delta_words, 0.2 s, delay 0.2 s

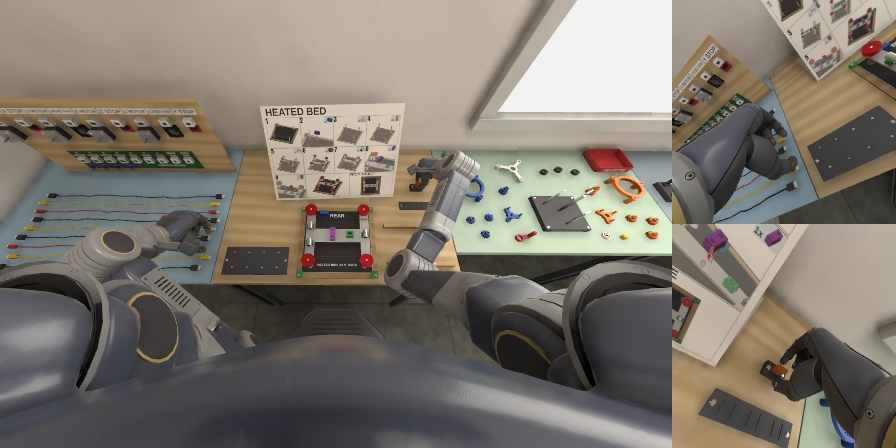R 295 645 493, 0 100 0, 0 0 100, 12, tips 15 27 124, 15 66 125, 7 43 74, -10 40 66, -22 39 60. L -340 534 228, 0 100 0, -1 0 -100, 21, tips 15 -22 124, 16 -72 126, 6 -43 74, -10 -40 66, -21 -39 59. Base. Head 0 63. Camera 685, 0 89 45, 100 0 0

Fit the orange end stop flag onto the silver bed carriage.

R right 0 close 10t500507500i501492500m500500500r500500500l500500500 L right 0 close 1t500501500i500500499m500500500r500500500l500500500 B500500500 E500500
